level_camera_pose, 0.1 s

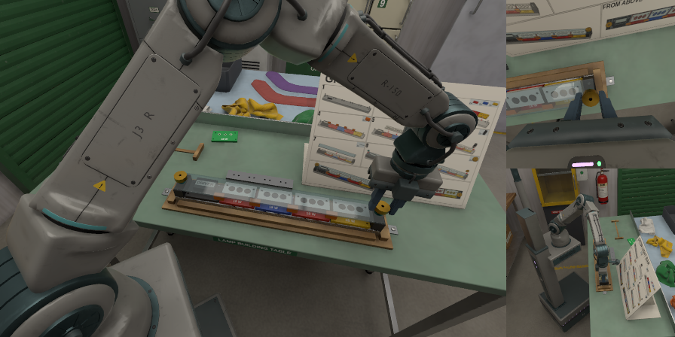R 292 427 315, 0 100 0, 96 0 -28, 31. Base. Camera 509, 1 71 71, 100 -1 0
R573607329500600500596500472031 B500500500

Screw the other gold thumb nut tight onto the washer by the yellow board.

R573607329500600500571500430021
